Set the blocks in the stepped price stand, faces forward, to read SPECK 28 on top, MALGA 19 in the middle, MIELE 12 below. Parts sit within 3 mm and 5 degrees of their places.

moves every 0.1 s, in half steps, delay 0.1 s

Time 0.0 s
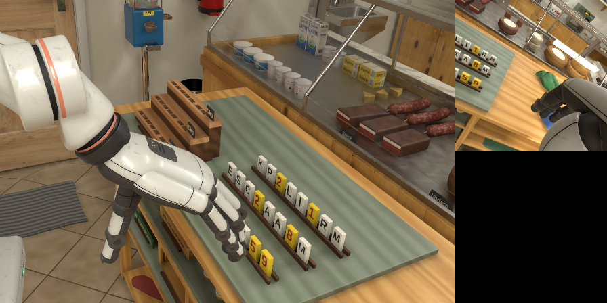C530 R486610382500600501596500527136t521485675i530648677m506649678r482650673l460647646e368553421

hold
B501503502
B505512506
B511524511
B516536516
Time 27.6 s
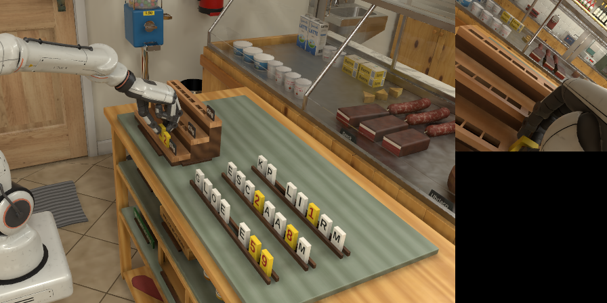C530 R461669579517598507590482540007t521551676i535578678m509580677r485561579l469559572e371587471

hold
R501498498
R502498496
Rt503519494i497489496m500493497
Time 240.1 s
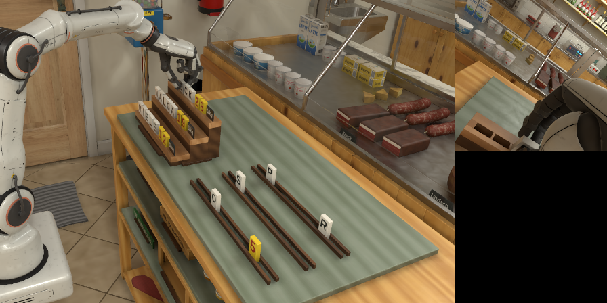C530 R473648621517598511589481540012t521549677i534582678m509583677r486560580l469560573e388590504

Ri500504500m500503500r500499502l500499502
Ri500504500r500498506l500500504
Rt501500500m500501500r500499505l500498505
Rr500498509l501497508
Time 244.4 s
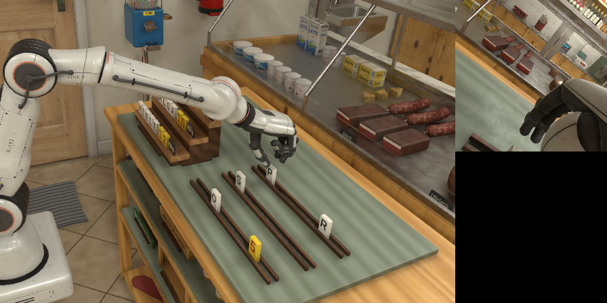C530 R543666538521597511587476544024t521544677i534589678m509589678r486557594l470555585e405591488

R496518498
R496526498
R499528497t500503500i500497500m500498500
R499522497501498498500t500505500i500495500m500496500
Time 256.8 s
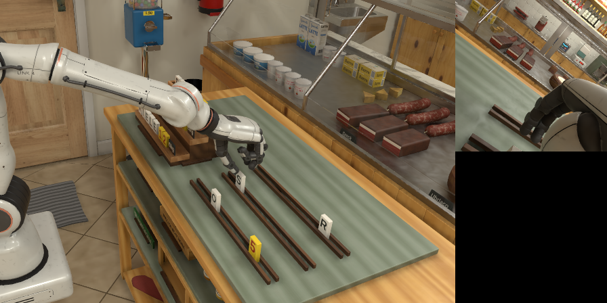C530 R521666527521597511587476544024t521544677i534589678m509589678r486558594l470555584e383586483

R496528498
R498528499t500502500i500496500m500497500
R498524499498498499500t500505500i500494500m500495500
R498514499i500494500m500495500
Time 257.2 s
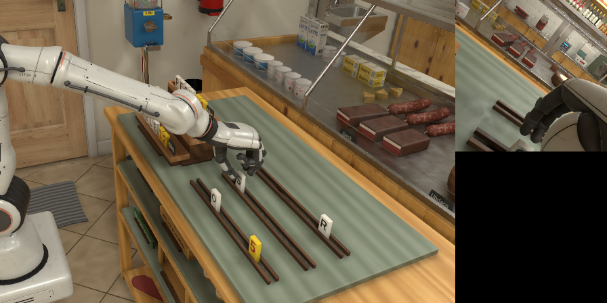C530 R520673527521597511586476544019t521546677i534586678m509586678r486558594l470555584e384586483

R498506499t500504500i500494500m500495500
Rt500504500i500494500m500495500
Rt500504500i500494500m500495500
Rt500499500i499498499m500498500
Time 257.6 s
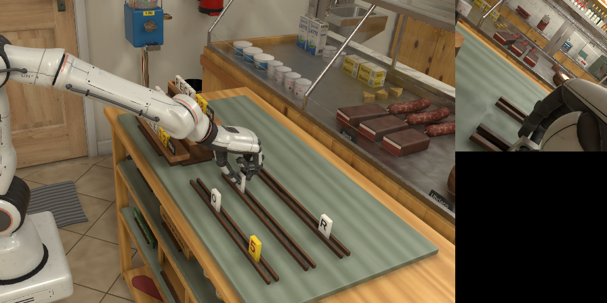C530 R520674527522597511586476545010t522549677i534580679m509581678r486558594l470555584e384586483

Rt500507498i499496498m500497498r500500499l500500499
Rt501515495i498493497m500495497r500500496l500501497
Rt502520493i498491497m499493496l501501496
R498496499r500500496l501501496
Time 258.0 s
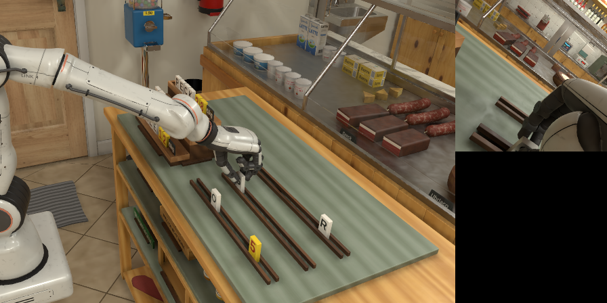C530 R520674527521597511586476545007t521551676i534579678m509580677r486558591l470556581e384587483

R498478499t502518494i498490496m499492496r500500496l501501496
R500456500m500492497r500500496
R498430504i498490497r499501496l500501497
R494412508r499501496l500501497
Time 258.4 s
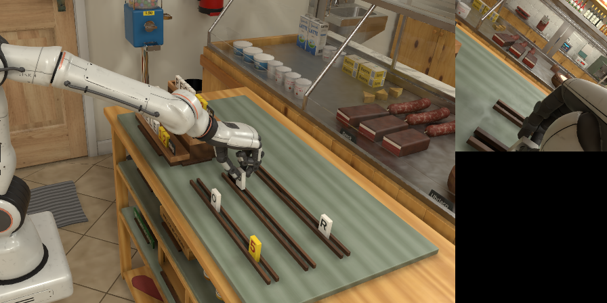C530 R520668527522597511586476545007t521551676i534578678m509580677r486557587l470557578e382586483

R490400517
R484398528r500501496l500501497
R477410544
R469418561
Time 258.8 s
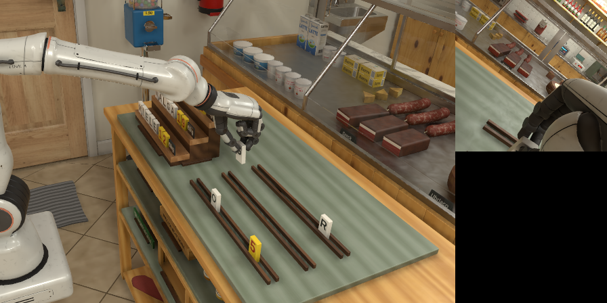C530 R518647532522597511586476545007t521551676i534578678m509579678r486559582l469559574e377586482

R460436576498500499500r500502498l500501499
R455452585497502501500
R454462589497500501500
R455464591497500501500
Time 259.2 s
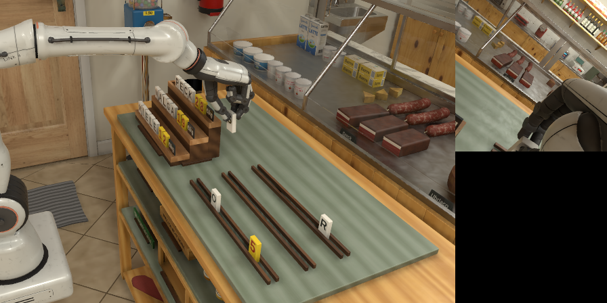C530 R509634549521597509587477544007t521551676i534578678m509579678r486560580l469560572e376586481

R454466589
R453464590500500500500
R454466589497500501500
R455466590
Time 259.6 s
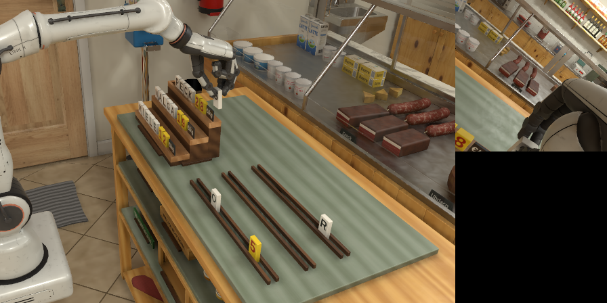C530 R498626571522597506587478544007t521551676i534578678m509579678r486560580l469560572e379586483

R455466590
R454464589497500501500
R453464590
R452466592
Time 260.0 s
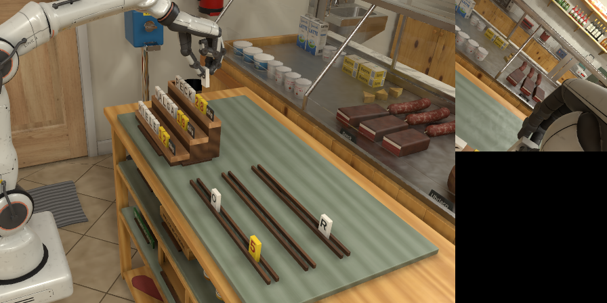C530 R489619589521598504587479544007t521551676i534578678m509579678r486560580l469560572e385587492

R454466589500500500500
R454464587497500501500
R454466587497500501500
R454468587
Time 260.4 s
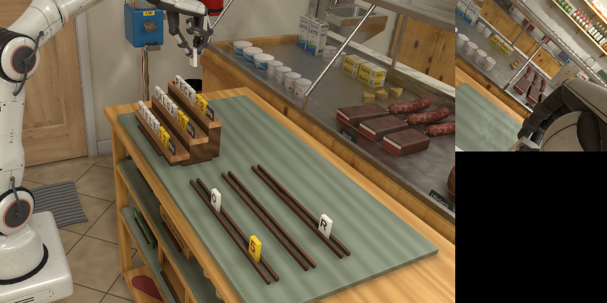C530 R478611611521598502588480544007t521551676i534578678m509579678r486560580l469560572e391591507

R456472583499500502500
R458480580497500501500
R462510575
R466546568
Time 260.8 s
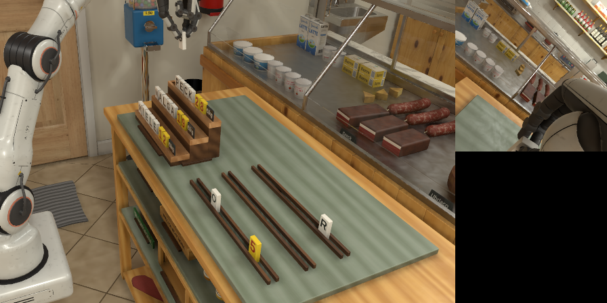C530 R470607628521598500588481543007t521551676i534578678m509579678r486560580l469560572e395600526

R473576552
R483594532500500500500
R489600515
R495596506
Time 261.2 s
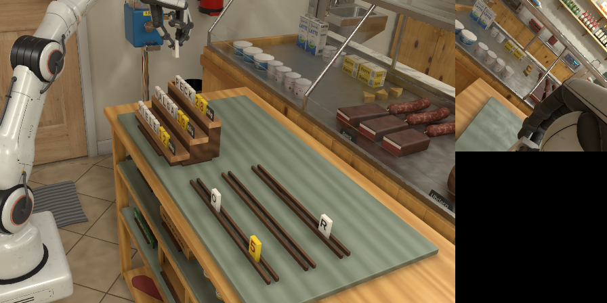C530 R465624638521598499588482543007t521551676i534578678m509579678r486560580l469560572e392600526

R497580501
R499558497
R498532495
hold
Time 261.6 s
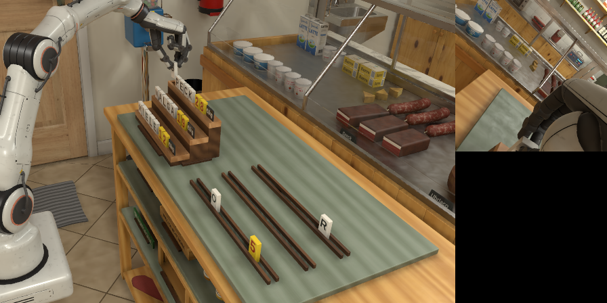C530 R464641639521598499588482544007t521551676i534578678m509579678r486560580l469560572e391598523

hold
hold
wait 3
R500498496
hold
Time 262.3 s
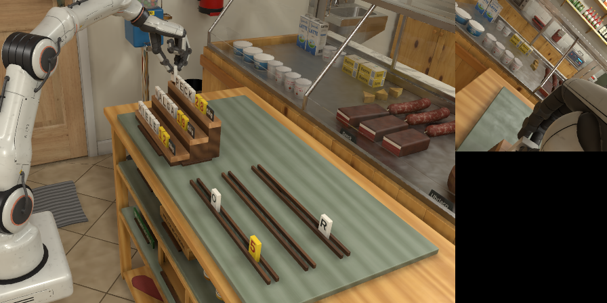C530 R464641639521598500588482543007t521551676i534578678m509579678r486560580l469560572e391598523

hold
R501500494
R503502495503502499500
R503504495
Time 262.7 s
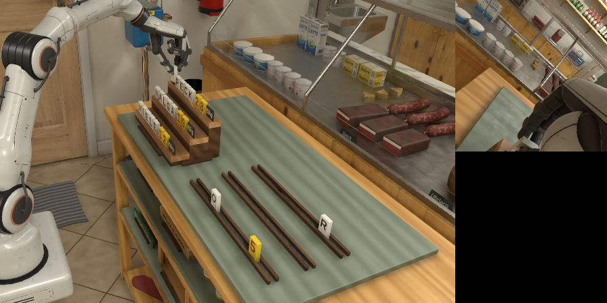C530 R465642638521598501588481543007t521551676i534578678m509579678r486560580l469560572e391597522

R499504497
R499504497
R499504497
R498504499502500501500
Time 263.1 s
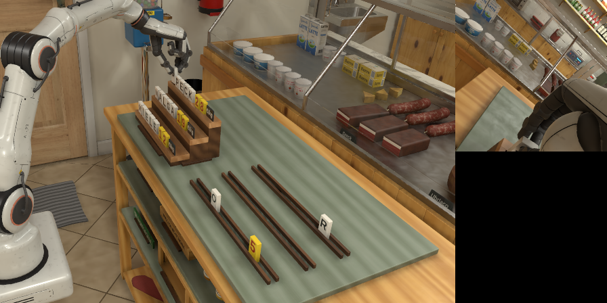C530 R465643638521598501588481543007t521551676i534578678m509579678r486560580l469560572e391597522

R498502499504500502500
R502504492511500505500
R505506485516500508500
R504502486513500506500
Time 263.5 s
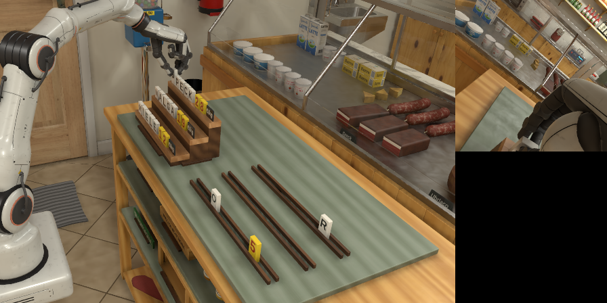C530 R465645637517598508589481541007t521551676i534578678m509580678r486560580l469560572e391595518

hold
R499498497502500501500
hold
hold
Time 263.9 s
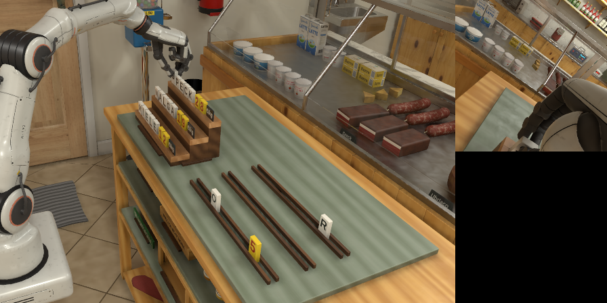C530 R465645637516598510589481541007t521551676i534578678m509580678r486560580l469560572e390594517

R499504497500502500500
R499510497
R499512497
R499508497t502514496i499493498m499495498
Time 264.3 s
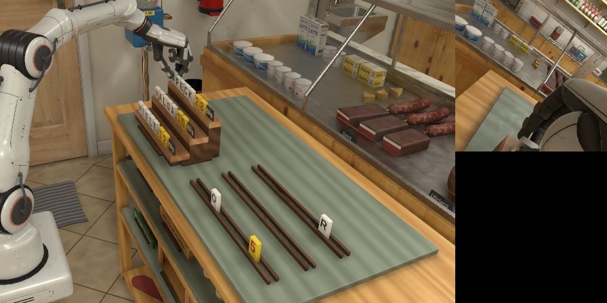C530 R465647637516598509590481540007t521551676i534578678m509580678r486560580l469560572e390595517

Rt501505499i500498499m500498499
Rt500499500i500501500m500501500
Rt500499500
Rt500499500i499502500m500502500
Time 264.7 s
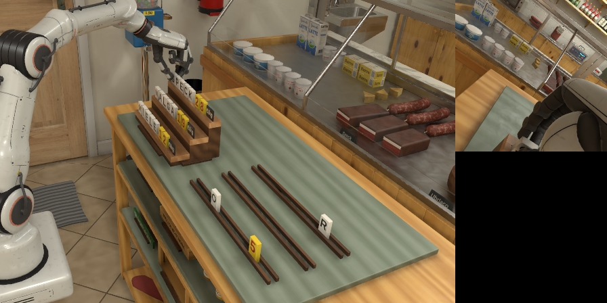C530 R465647637516598510590481540010t521549677i534580679m509581678r486560580l469560572e390595517

Rt500498500i500503500m500502500
Rt500496500i500506500m500505500r500499502l500499502
Ri500506500r500496504l500500504
Rt500499500r500498508l500498505
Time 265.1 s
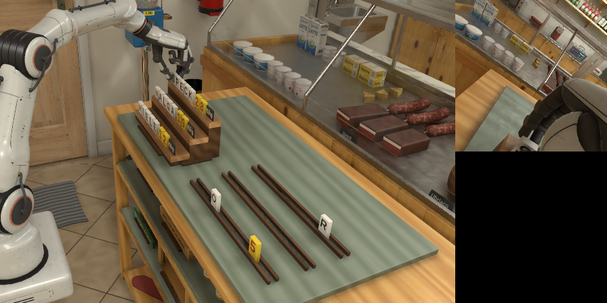C530 R465647637516598510590481540019t521545677i534585678m509585678r486559582l468559574e390595517

Rt500501500r500499506l501497508
R497498496r500500504
Rr500500503l501498504
R497492496t500498500i500502500m500503500r500500503l501500502
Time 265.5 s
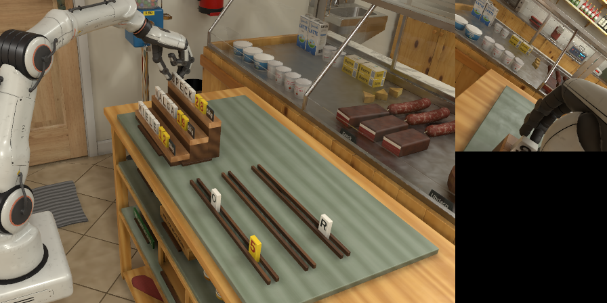C530 R465647637516598510590481540019t521546677i534587678m509586678r486557589l469556582e390594517

R498474495r500500503l501500502
R498450495r500500503
R496424485r500500503
R491410472t501498500i500502500m500502500
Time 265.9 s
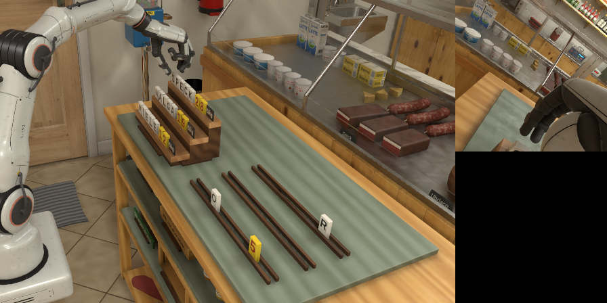C530 R465636635517598510590481540024t521544677i534589679m509589678r486557593l470556584e390594516

R486406451t501493500i500507500m500507500
R480416431t500487500i500513500m500513500
R474432415498498499500t500484500i500515500m500515500
R472444405499498497500
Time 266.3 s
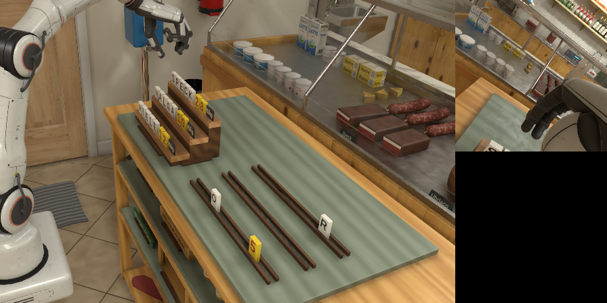C530 R461620623517598510589480541049t521531677i534602679m509602678r486557594l470556584e386590505

R470454400
R469460397498500499500
R471462398498498499500
R472462396499498497500
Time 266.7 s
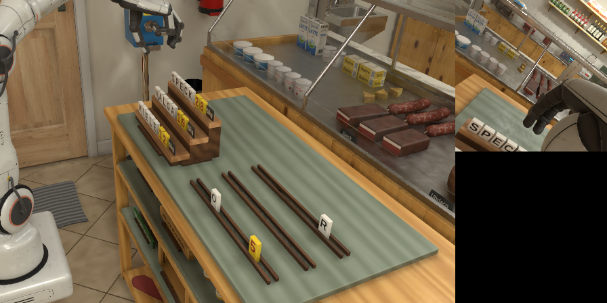C530 R453610599519597511588478542060t521526677i534607679m509607678r486557594l470556584e378586484

R471462398
R469462397498500499500
R472464400496498498500
R473464403
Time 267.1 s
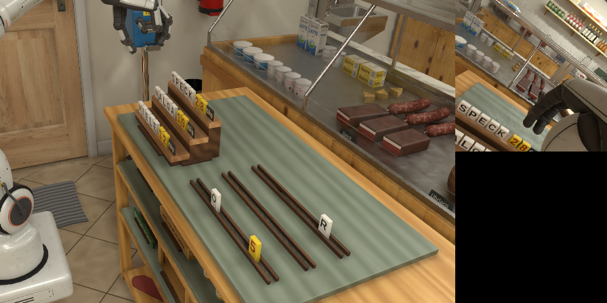C530 R447602577521597511587476543060t521526677i534607679m509607678r486557594l470556584e370588466

R479472424
R485480444498500499500
R493492472
hold
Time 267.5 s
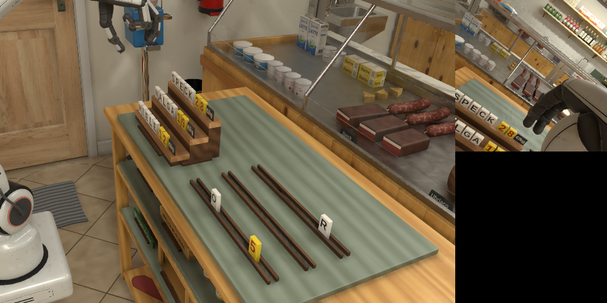C530 R443599567522597512587475543060t521526677i534607679m509607678r486557594l470556584e366591457

R502502501497500501500
hold
R501498498
hold
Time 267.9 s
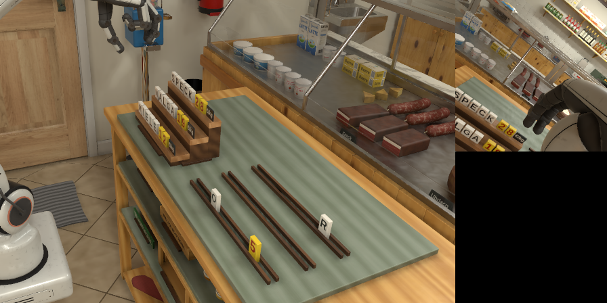C530 R444599567522597511587476543060t521526677i534607679m509607678r486557594l470556584e366590457

hold
hold
hold
hold
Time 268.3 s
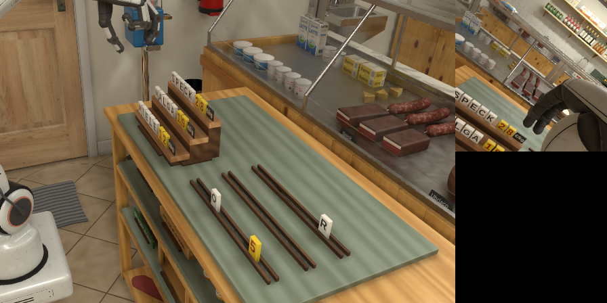C530 R444599567522597511587476543060t521526677i534607679m509607678r486557594l470556584e366590457

hold
hold
hold
hold
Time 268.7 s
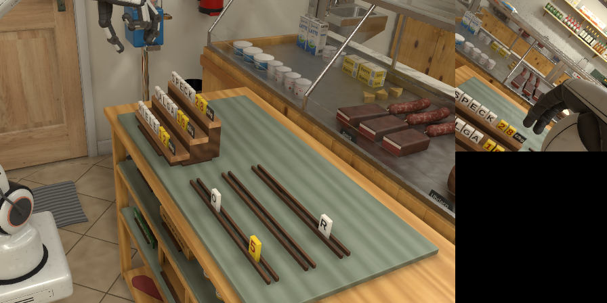C530 R444599567522597511587476543060t521526677i534607679m509607678r486557594l470556584e366590457

done
